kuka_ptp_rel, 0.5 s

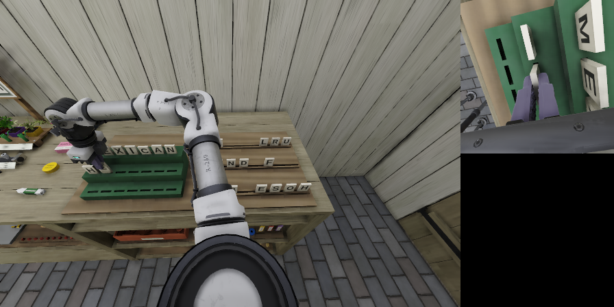R joints -5 104 -96 84 -75 74 -3, 631 466 131, 0 19 -98, 100 1 0, 6. Torso joints 625. Base. Camera 249 -3 595, 67 -2 -74, -3 -100 0

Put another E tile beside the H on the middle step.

PTP_REL {A1 -0.08, A2 -1.09, A3 -0.98, A4 0.34, A5 -1.06, A6 -1.25, A7 0.27}
GRIP(25.9)
